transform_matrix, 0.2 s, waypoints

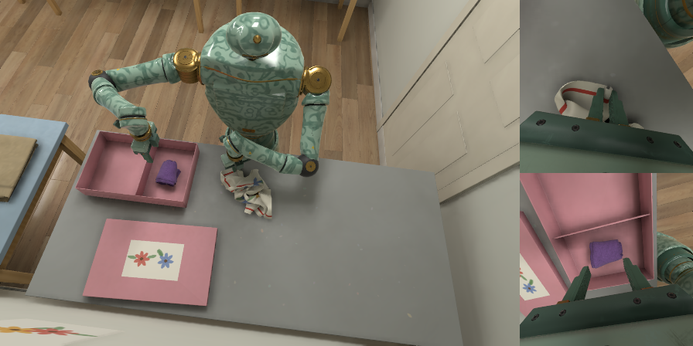R 415 -327 181, 2 -1 -100, -100 -1 -2, 59. L 355 -26 13, 0 -1 -100, -54 84 -1, 11. Base. Camera 881 88 1112, -43 -1 -90, -12 99 5
right matrix: 0.005 -1.000 0.017 0.415 -1.000 -0.006 -0.011 -0.327 0.011 -0.016 -1.000 0.181; gripper: 0.059
left matrix: -0.844 -0.537 0.001 0.355 -0.537 0.844 -0.006 -0.026 0.003 -0.006 -1.000 0.013; gripper: 0.011
base: 0.000 0.000 0.000

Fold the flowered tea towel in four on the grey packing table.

right matrix: 0.005 -1.000 0.016 0.415 -1.000 -0.006 -0.010 -0.327 0.010 -0.016 -1.000 0.181
left matrix: -0.837 -0.547 0.001 0.358 -0.547 0.837 -0.008 -0.030 0.004 -0.007 -1.000 0.011; gripper: 0.005
base: 0.000 0.000 0.001
